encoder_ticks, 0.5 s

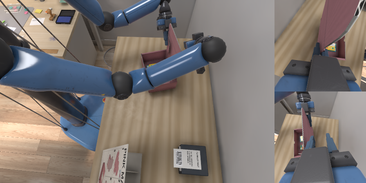R joints -11 43 73 48 -100 -76, 644 58 1035, -1 74 -67, 98 14 15, 40. L joints 16 22 84 48 -107 -83, 571 191 901, 10 -71 -69, -99 -14 0, 8. Torso joints 659. Base. Camera 430 -447 1591, -4 45 -89, 100 -1 -5
1925,2535,2875,2591,914,1185,40,2231,2302,3004,2597,833,1102,8,659,0,0,2048

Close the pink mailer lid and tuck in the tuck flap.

1906,2512,2929,2589,922,1213,40,2230,2301,3005,2594,835,1104,0,659,0,0,2048
